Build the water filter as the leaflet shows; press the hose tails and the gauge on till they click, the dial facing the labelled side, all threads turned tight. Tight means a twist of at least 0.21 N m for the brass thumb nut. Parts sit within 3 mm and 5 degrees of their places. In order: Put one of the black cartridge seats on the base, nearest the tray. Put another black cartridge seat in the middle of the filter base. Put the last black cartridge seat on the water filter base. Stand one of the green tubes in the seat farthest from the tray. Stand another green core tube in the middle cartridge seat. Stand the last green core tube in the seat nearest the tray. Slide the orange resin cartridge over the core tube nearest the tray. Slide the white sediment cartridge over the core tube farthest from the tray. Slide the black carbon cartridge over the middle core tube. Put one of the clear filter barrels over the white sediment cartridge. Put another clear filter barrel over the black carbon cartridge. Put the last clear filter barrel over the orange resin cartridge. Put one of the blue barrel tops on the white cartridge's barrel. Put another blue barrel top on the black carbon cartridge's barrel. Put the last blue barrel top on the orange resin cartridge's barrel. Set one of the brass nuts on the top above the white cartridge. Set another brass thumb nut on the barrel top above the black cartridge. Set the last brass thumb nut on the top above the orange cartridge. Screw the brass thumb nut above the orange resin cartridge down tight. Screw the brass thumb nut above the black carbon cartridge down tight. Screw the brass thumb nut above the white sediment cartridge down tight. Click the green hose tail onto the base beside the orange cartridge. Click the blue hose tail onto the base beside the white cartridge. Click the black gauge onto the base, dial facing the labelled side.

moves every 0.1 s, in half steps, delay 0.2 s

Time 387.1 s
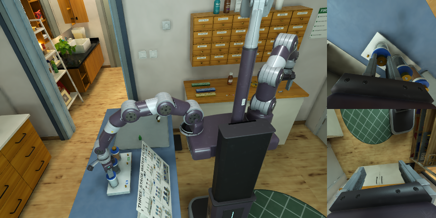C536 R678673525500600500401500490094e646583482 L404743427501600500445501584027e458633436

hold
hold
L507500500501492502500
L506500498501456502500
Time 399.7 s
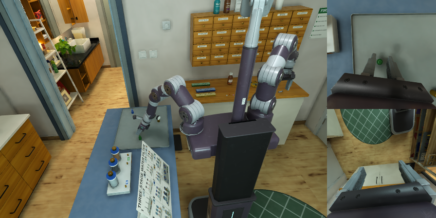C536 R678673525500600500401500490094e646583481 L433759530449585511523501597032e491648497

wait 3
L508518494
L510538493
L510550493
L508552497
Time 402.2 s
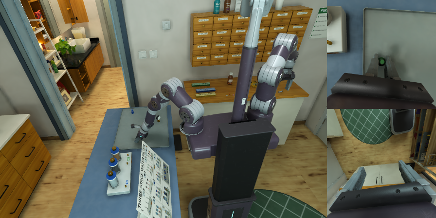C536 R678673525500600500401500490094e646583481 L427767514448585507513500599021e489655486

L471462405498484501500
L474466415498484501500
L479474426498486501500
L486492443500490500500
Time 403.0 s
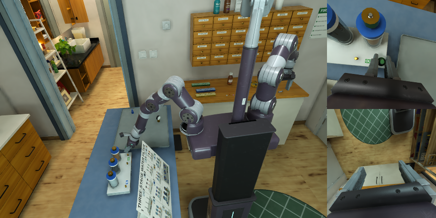C536 R678673525500600500401500490094e646583481 L416759485448585498495500600021e484649472

hold
hold
hold
hold
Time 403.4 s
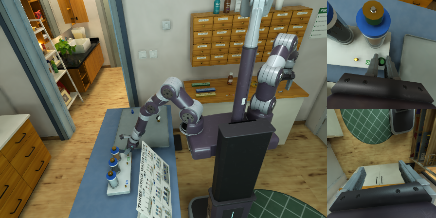C536 R678673525500600500401500490094e646583481 L416762484448585497495501600021e484651472

hold
hold
hold
L506498498
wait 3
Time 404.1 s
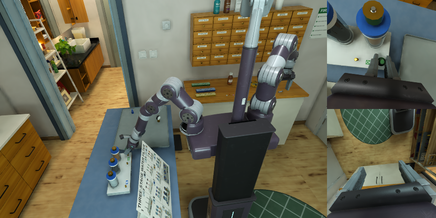C536 R678673525500600500401500490094e646583481 L416762484448585497495501600021e484651472

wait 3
L512500496
L515504494
L513508493
L509512496
L508514497
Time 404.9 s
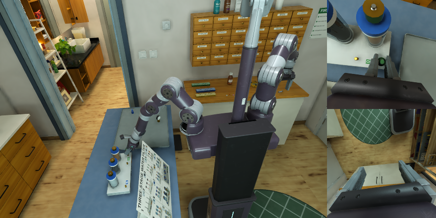C536 R678673525500600500401500490094e646583481 L417763484448585497495501600021e484652472

L506510498
L508506497
hold
hold
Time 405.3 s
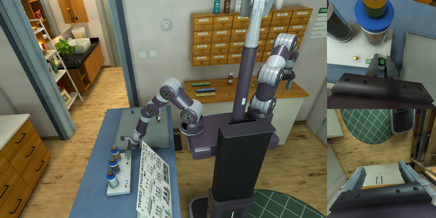C536 R677673525500600500401500490094e646583481 L417765484448585497495501600021e484654472

L508504497
L508510497
L508514497
L508514497
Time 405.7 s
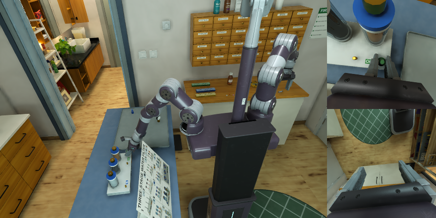C536 R678673525500600500401500490094e646583481 L417767484448585497495501600021e484655472

L509518499
L509522499
hold
hold
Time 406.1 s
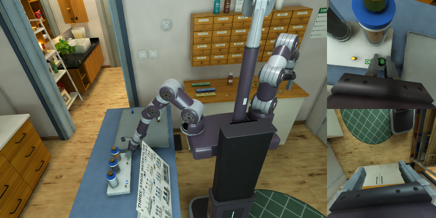C536 R678673525500600500401500490094e646583481 L417767484446584497495501600021e484657472

hold
L510518497
hold
hold
L509520499
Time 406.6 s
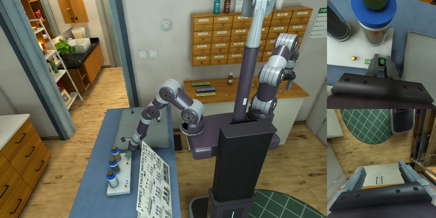C536 R678673525500600500401500490094e645583481 L416768484446584497495501600021e484657472

hold
hold
hold
hold
hold
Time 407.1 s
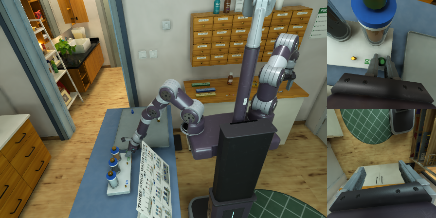C536 R678673525500600500401500490094e645583481 L416768484446584496495501600021e484658472

hold
L509514499
L509508499
L509504499
L509500499
L509498499
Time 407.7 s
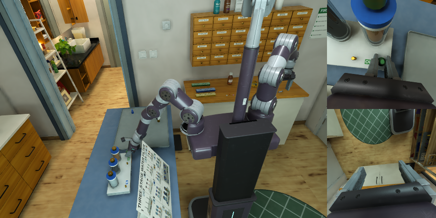C536 R677673525500600500401500490094e645583481 L416768484447585496495501600021e484657472

L509496499
L509494499
hold
hold
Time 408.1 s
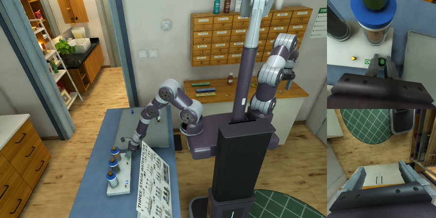C536 R677673525500600500401500490094e646583481 L416768484448585497495501600021e484656472

hold
L509494499500500500510
L509494499500500500509
hold
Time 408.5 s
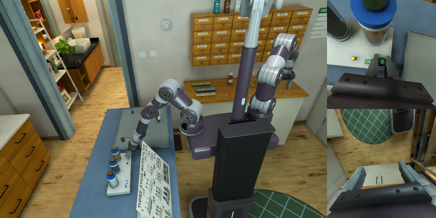C536 R677673525500600500401500490094e646583481 L416768484448585496495501600022e484656472

hold
hold
L507500495
hold
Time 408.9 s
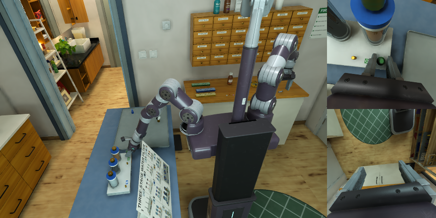C536 R678673525500600500401500490094e646583481 L417767484448585497495501600030e484656472

hold
hold
L508474497
L508446497
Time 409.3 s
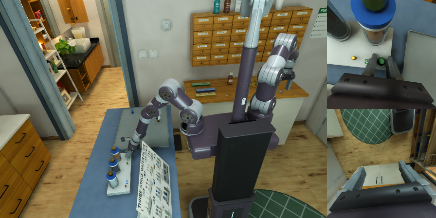C536 R678673525500600500401500490094e646583481 L417767484448585497495501600030e484656472

L506426498
L506420501
L503432510501498502500
L499456523501498504500
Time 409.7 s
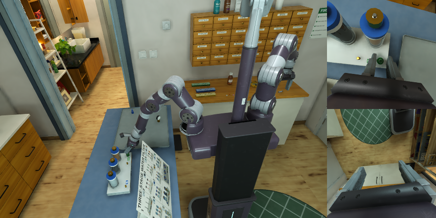C536 R678673525500600500401500490094e646583481 L417754484448585497495501600030e485643472

L492486540497496507500
L486508557499494508500
L485526562500494510500
L485532562499494513500
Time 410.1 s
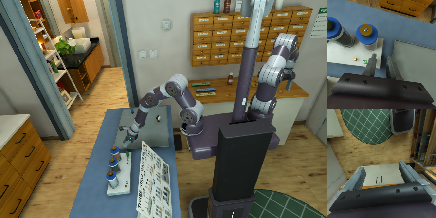C536 R678673525500600500401500490094e646583481 L414749493444583495492501600030e484641478

L492526547500494510500
L499516530
L502506513501500504500
L506500501
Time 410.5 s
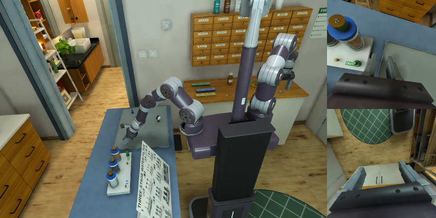C536 R677673525500600500401500490094e646583481 L410755504439579492488501599030e482650486

hold
hold
hold
B504500500
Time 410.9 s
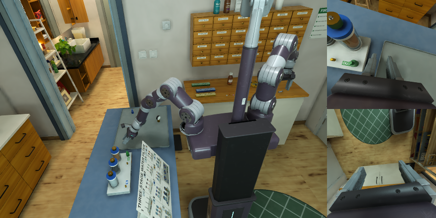C536 R678673525500600500401500490094e646583481 L410755505438578492488501599030e483651487

B511499500
B520499500
B528498500
B536497500
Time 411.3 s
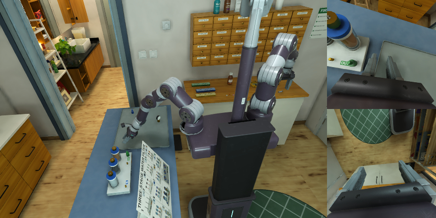C536 R678673528500600501401500490094e646583486 L410755508438578493488500599030e483651491

B543497500
B549497499
B554496499
B559495500
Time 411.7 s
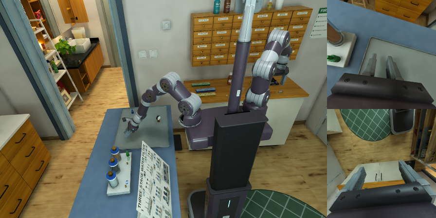C536 R678674551500600500400500490094e645583504 L410756531438578492489501599030e482651509

B562495500
B564495500
B566496500
B566496500
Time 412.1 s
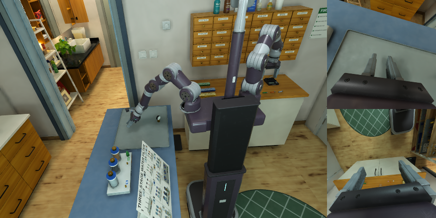C536 R677673575500600500401500490094e641581526 L410755555438578492488501599030e480651534

L507496500 B565495499
B564494499
B562495499
B557496499
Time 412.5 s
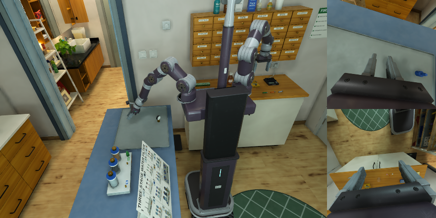C536 R676673603500600500400500490094e641581555 L408756583438578492489501599030e480651563

B552496500
B547496500
R504502492 B541497500
L508496494 B534498500
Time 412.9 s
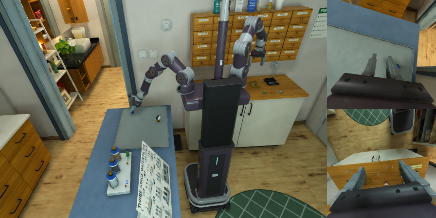C536 R675673628500600500400500490094e640581577 L407756609438578492489501599030e479651586

B525498499
B517498499
B509500500
L487510507
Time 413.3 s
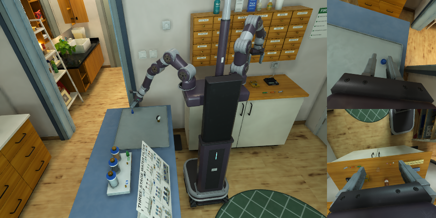C536 R678674636500600500400500490094e639581590 L410754617438578493489500599030e478653599

L492502503
L500496497
hold
hold
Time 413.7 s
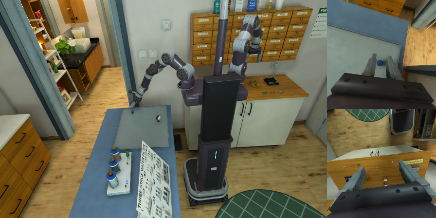C536 R675673638500600500400500490094e638581591 L407756619438578493489500599030e476654600

hold
hold
hold
hold
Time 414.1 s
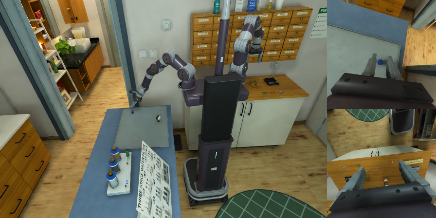C536 R676673638500600500400500490094e638581591 L408756619438578492489501599030e477654600

hold
L500512500
L497530502502500499500
L494540502
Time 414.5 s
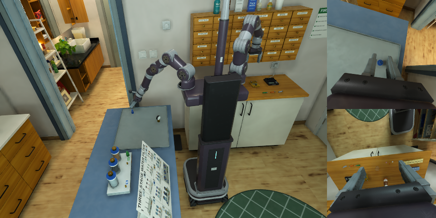C536 R676673638500600500400500490094e638581591 L407757619438578492489501599030e476655601

L497544500
L500546500
L502544499
L502534499
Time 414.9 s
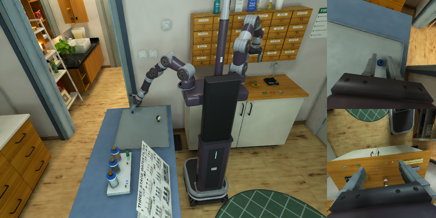C536 R675673638500600500400500490094e638581591 L406767619439579493488500599030e475664601

L502524499
L503512500
hold
hold
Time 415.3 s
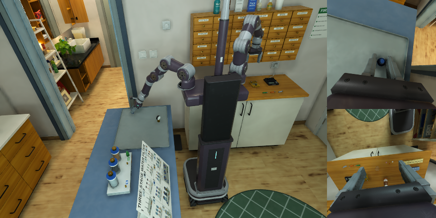C536 R676673638500600500400500490094e638581591 L407773619439579493489500599030e475671601

L500498497501500502470
hold
L502498499500500500500
L502498499
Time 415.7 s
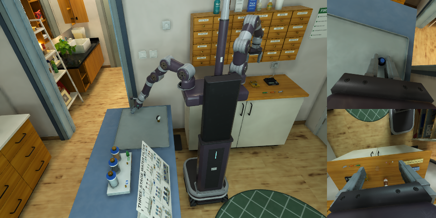C536 R676673638500600500400500490094e638581591 L407773619438578493489500599022e476671601

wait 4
L500496497
hold
hold
L500496500
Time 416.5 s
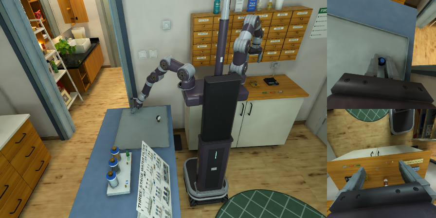C536 R676673638500600500400500490094e638581591 L407773619438578493489500599022e476671601

hold
L503494498
L511476492
L517454486
L526432479
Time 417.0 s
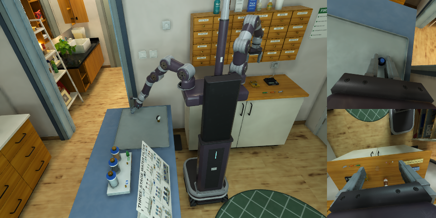C536 R675673638500600500400500490094e638581591 L407772619438578493489500599022e476668600

L533418474
L533416474
L530426476
L522444482
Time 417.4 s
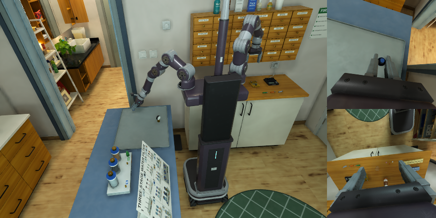C536 R676673638500600500400500490094e638581591 L413755615438578494489499599022e481651597

L515464487
L507482493
hold
hold
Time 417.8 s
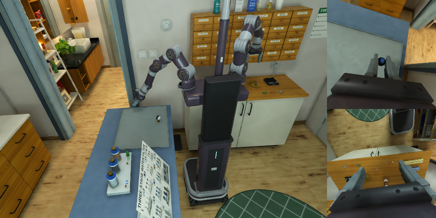C536 R676673638500600500400500490094e638581591 L417746612438578493489500599022e484642595

hold
L502498499
B495500500
B487501500
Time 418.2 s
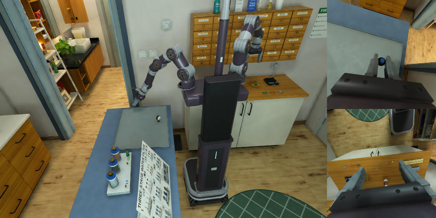C536 R676673638500600500400500490094e638581591 L417746612438578493489500599022e484642595

B477501500
B467502501
B458502501
B450502500
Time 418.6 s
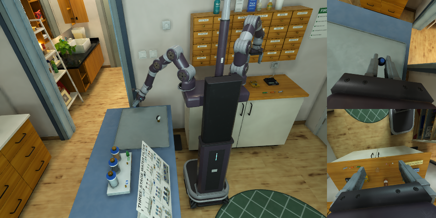C536 R674673629501600499401500490094e638581582 L415747602439579492488501599022e484642585

B443502500
B439503501
L517488486 B435504501
B433505501
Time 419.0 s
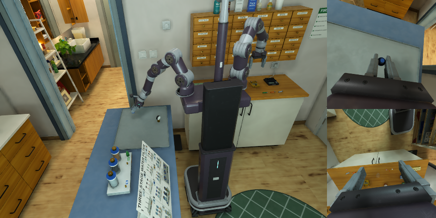C536 R677673605500600500400500490094e641581557 L418746579438578493488500599022e488640559

L497506502 B432505501
L499504498 B433505501
B434505501
B436504501
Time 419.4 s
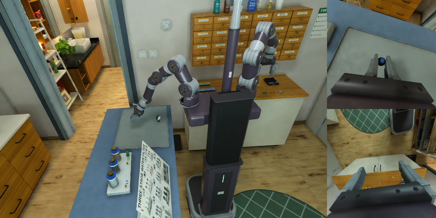C536 R676673573501600500401501490094e642581528 L418747546439579493488500599022e488640530

B439503501
B444503501
B451503500
B458502499
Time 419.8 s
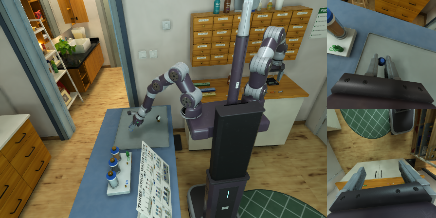C536 R678673550500600500401500489094e643581502 L420746521438578493488500599022e489640503

B466501499
B476501500
B487500501
L513496511
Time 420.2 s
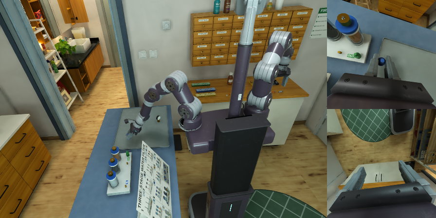C536 R677672533500600501401501489094e647583491 L419746505439579493488499599022e491640490

hold
hold
L499502496
hold
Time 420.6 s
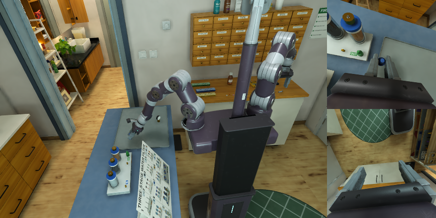C536 R679673535500600500401500489094e647583490 L420746506438578492488500599022e491640489

hold
hold
hold
hold
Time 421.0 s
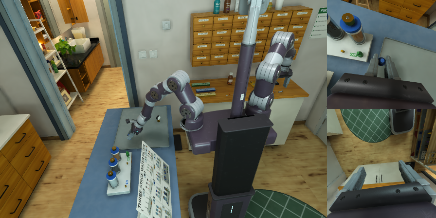C536 R679673534500600500401500489094e647583490 L420746506438578492488500599022e491640489

hold
R505502497 L506498471500486500500
L508496445500472500500
L508496433500466500500
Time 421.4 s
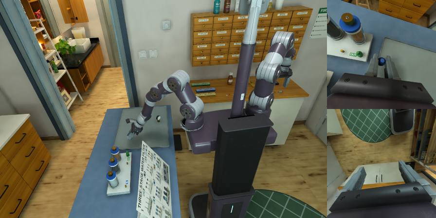C536 R678673534500600500401500489094e647583490 L420746504439578490484500599022e491640489

L509498430500464500500
L509498430500462500500
L509498430499462498500
L509498430499462498500
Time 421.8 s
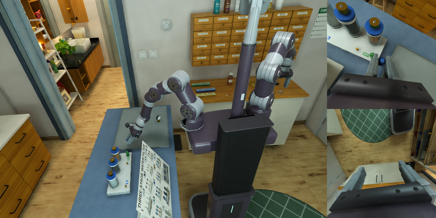C536 R679673533500600500401500489094e647583490 L420746490443579475459499591022e489638486

L512496430498462501500
L512496430498462501500
L512496430500462500500
L512498427500462500500
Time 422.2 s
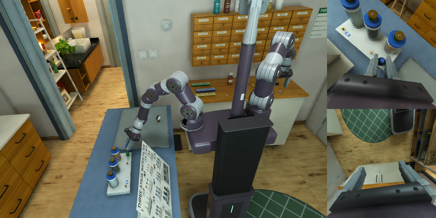C536 R679673533500600500401500489094e647583490 L421745475452578460435500576022e485638484

L510498424500462500500
L510500411497464500500
L512502400497466500500
L510504394500472500500
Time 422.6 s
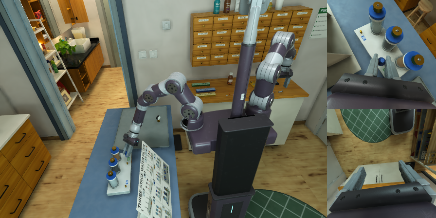C536 R679673533500600500401500489094e647583490 L422746459466579449417500556022e480638478

L510504390500480500500
L510506390498484501500
L509508393498486501500
L508514411498490501500
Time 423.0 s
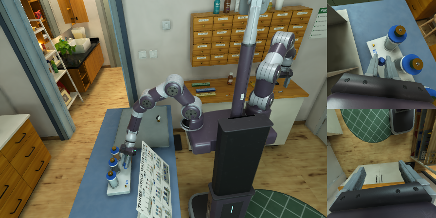C536 R679673533500600500401500489094e647583490 L423747436475579444409500541021e477639465

L506522432498492501500
L506534457
L506540478498498501500
L506536491
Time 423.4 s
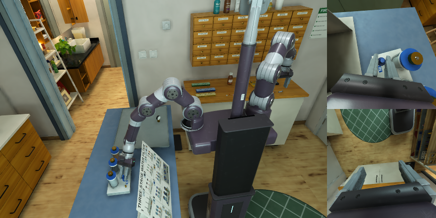C536 R679673533500600500401500489094e647583490 L423754420480579442406501534021e475644456

L507526500
L508514501
hold
hold
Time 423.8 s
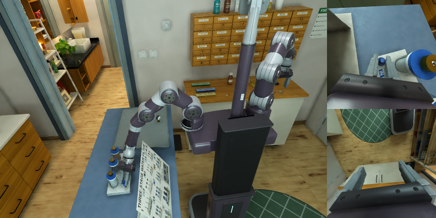C536 R679673533500600500401500489094e647583490 L424760419479579442406500534021e474650456

hold
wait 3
L506498501
hold
hold
